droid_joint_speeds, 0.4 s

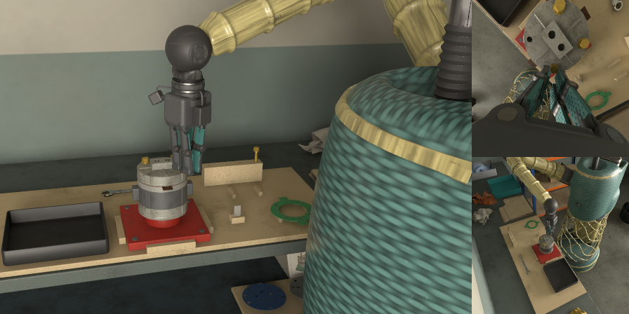R joints 127 31 63 121 114 69 73, 577 -19 183, 1 1 -100, 9 -100 -1, 12. Torso joints 552. Base. Camera -247 658 642, 66 -65 -38, -69 -72 3

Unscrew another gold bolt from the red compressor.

[-0.20, 0.13, 0.21, -0.03, -0.13, 0.21, -1.93, 0.94, 0.000, 0.000, 0.000, 0.000]
